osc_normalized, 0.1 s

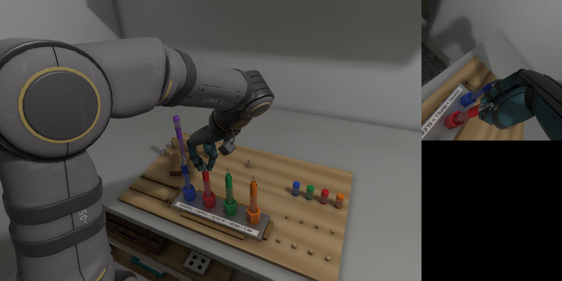R 401 35 956, 0 -1 -100, 4 100 -1, 5, tips 12 29 104, 20 48 106, 6 46 105. Base. Camera 23 -215 1354, 69 42 -59, 46 -89 -9

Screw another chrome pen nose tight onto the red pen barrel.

[-0.007, -0.004, -0.005, -0.013, 0.005, -0.313, 1.00, 0.000, 0.000, 0.000, 0.000, 0.000, 0.000, 0.000, 0.000, 0.000, 0.000, 0.000, 0.000]
